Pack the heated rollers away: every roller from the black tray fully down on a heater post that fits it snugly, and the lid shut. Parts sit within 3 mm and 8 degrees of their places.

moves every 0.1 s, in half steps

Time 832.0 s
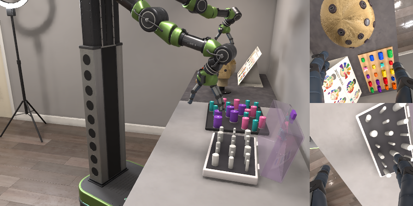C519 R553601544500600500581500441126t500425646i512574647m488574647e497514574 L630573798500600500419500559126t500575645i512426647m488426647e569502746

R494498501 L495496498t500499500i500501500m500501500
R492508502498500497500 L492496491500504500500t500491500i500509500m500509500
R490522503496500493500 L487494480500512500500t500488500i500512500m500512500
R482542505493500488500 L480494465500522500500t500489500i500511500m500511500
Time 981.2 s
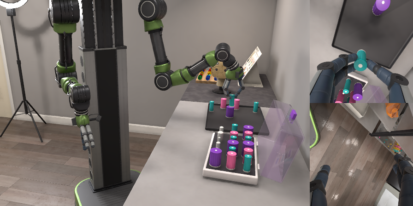C519 R424648541521587455536451421126t500425646i512574647m488574647e382593630 L599610602500600501600500507016t500518645i512484647m488484646e515597635

L472490351497528499500
L470492352496528500500
L470494352496526500500
L470500352498526501500
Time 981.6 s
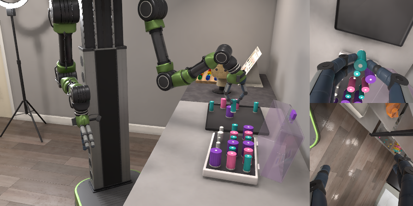C519 R424648541521587455536451421126t500425646i512574647m488574647e382593630 L595609578500600500600500492016t500518645i512484647m488484646e519596627

L470506352498524501500
L472516360498522501500
L475524374497520499500
L480534403499516498500
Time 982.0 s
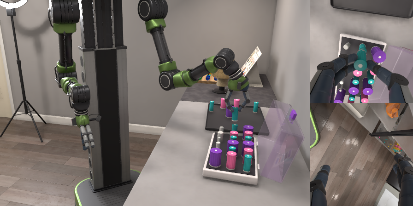C519 R424648541521587455536451421126t500425646i512574647m488574647e382593630 L591611558499600500598501480016t500518645i512484647m488484646e522592617

L489544440499514498500
L495540471
hold
L497512499
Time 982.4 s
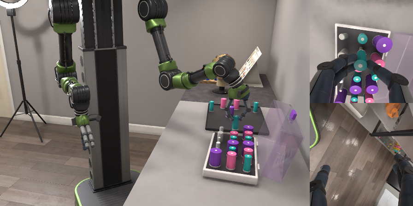C519 R424648541521587455536451421126t500425646i512574647m488574647e382593630 L589617548500600500596500473016t500518645i512484647m488484646e521592615

hold
hold
hold
L497504504
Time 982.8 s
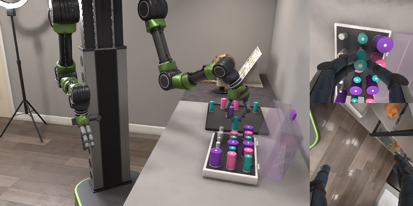C519 R424648541521587455536451421126t500425646i512574647m488574647e382593630 L589618548500600500596500473016t500518645i512484647m488484646e521592615

L497508504
L496514505
L497518502
L498524501501502502500
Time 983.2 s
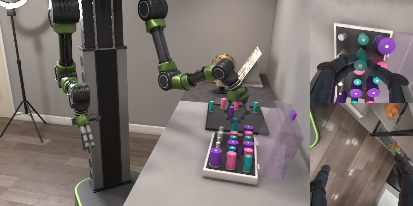C519 R424648541521587455536451421126t500425646i512574647m488574647e382593630 L589621548500600500596500473016t500518645i512484647m488484646e520592616

L500532500
L503544501500500504500
L503552501500500504500
L501550502500500504500
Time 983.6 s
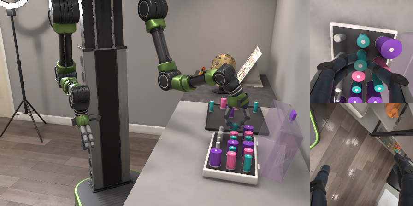C519 R424648541521587455536451421126t500425646i512574647m488574647e382593630 L589628548498600501596502473016t500518645i512484647m488484646e520593617

L499540503
L499524503
hold
hold
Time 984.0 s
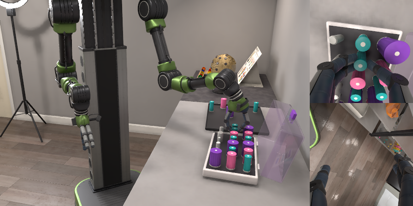C519 R424648541521587455536451421126t500425646i512574647m488574647e382593630 L589632548497600501596503472016t500518645i512484647m488484646e520593617

Lt500491497i500510496m500509497
Lt500493498i500509497m500507497
hold
Lt500496499i500504499m500504499
Lt500499500i500500501m500500501
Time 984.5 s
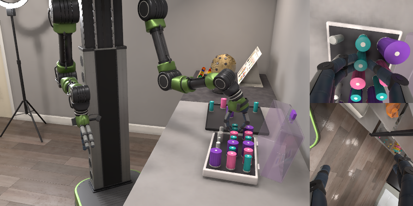C519 R424648541521587455536451421126t500425646i512574647m488574647e382593630 L589632548497600501596503472017t500518645i512484647m488484646e520593617

L498498501t500501500i500498500m500498500
L498494501t500502500i500497500m500497500
L498484501t500504499i500496499m500496499
L498468501500498500500t500505500i500494500m500495500
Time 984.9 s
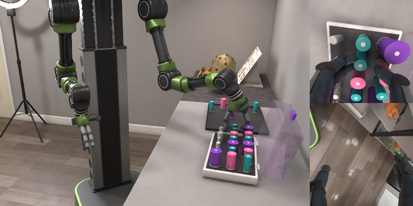C519 R424649541521587455536451421126t500425646i512574647m488574647e382593630 L589632548497600501596503473023t500521645i512481647m488481646e520593617

L500456521500496500500i500495500
L503450558500490500500t500502501i500497500
L503456599500486500500
L503466629500480500500m500499500
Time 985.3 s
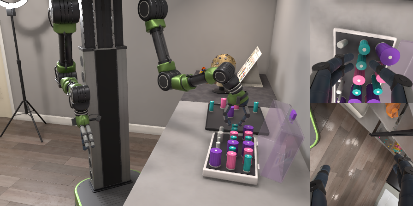C519 R424649540521587455536451421126t500425646i512574647m488574647e382593630 L590625554497600500597503476031t500525646i512476647m488477646e519594620

L500480644500476500500
L498492652503472501500
L496502653503470501500
L495508654503470501500
